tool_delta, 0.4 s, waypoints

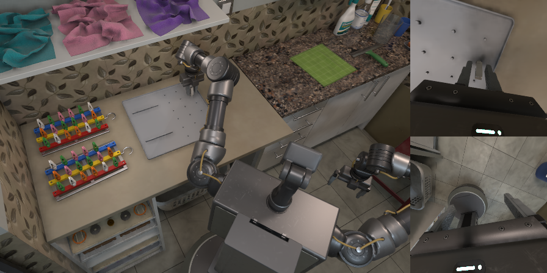R 640 1095 539, 0 100 0, 88 0 -47, 110. L -8 1084 1051, 0 100 0, 89 0 46, 30. Base. Camera 1977, 4 81 58, 100 -6 0

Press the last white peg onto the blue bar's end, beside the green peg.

R500500500 L500500500500500500470 B500500500
